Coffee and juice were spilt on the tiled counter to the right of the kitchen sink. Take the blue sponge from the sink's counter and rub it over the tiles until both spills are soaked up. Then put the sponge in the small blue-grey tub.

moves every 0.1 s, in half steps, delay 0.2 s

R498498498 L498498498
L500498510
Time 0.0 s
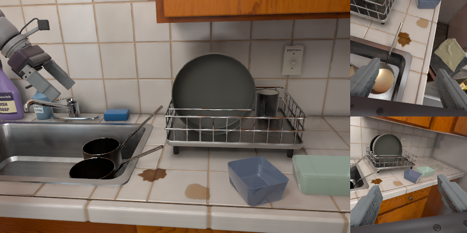C522 R439544318567507573570465439094e421476270 L427552427566575497498498400094e382444404

R500500498 L500498526502496500500
L500496553502492500500
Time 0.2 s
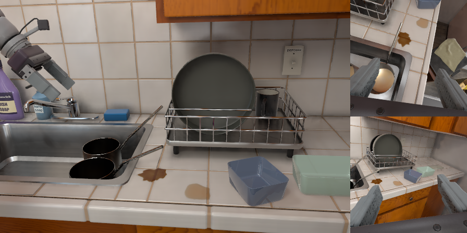C522 R439543318567507573570465439094e421475269 L427552428566576497498498400094e382445405

L498494577502490500500
L499494595504490499500
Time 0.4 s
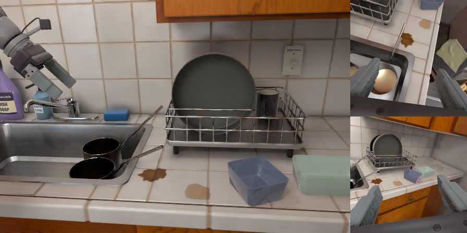C522 R439544317567507574570465439094e421476269 L428552433566575500501498400094e382445407

R498498500 L500494603506488499500
L500492603506486499500
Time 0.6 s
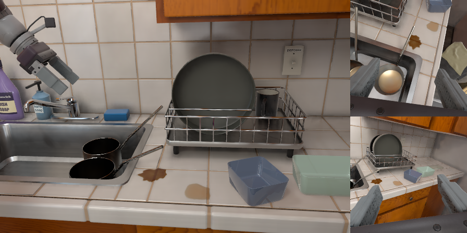C522 R439544318567507574571465439094e421476269 L428551443566575502505499400094e382447411

L499492604506486499500
L499492604506486499500
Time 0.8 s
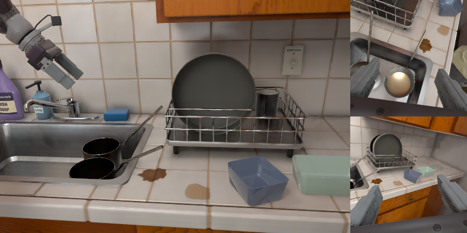C522 R439544318567507574571465439094e421475269 L428551455566575507509501400094e382449416

L500492603506486499500
L500492603506486499500
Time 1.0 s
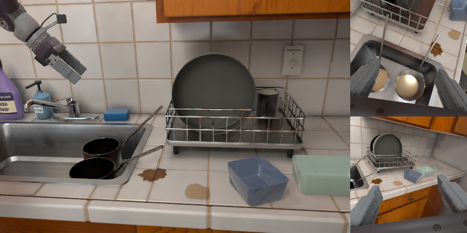C522 R439544318567507574571465439094e421475269 L428550467566575511514502401094e382451421

L499490604506486499500
L499490604506486499500
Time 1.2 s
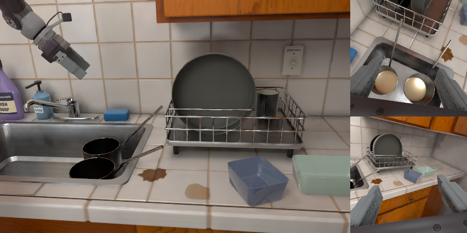C522 R439544318567507574571465439094e421475269 L429550478565574515519503402094e383454425

L499490606506486499500
L500490603506486499500
